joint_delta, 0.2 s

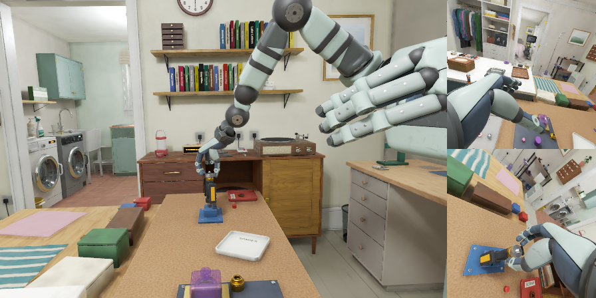R joints 130 -6 -27 113 -5 11 36, 501 -379 143, 1 1 -100, 74 -67 0, 36, tips 12 15 105, 20 63 105, 5 64 105, -8 34 55. L joints 130 103 68 143 40 6 -8, 419 221 330, 29 -83 -48, -95 -30 -4, 81, tips 13 10 103, 18 -89 104, 3 -89 105, -11 -90 102. Torso joints 780. Base. Camera 593 450 338, -17 -98 -14, -99 17 -2

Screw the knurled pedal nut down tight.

R507591442494308558154499t500500500i500500500m500500500r500500500 B500500500
